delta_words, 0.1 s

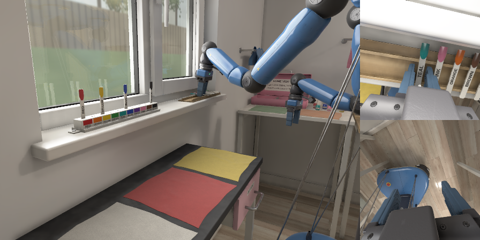R 607 318 1316, -4 100 -3, 69 5 72, 87. L 109 162 1289, -15 98 9, 50 0 87, 23. Base. Camera 1163, 0 23 97, 100 0 0

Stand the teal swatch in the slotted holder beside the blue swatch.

R right 0 L right 0 tipaway 0 close 3 B500500500
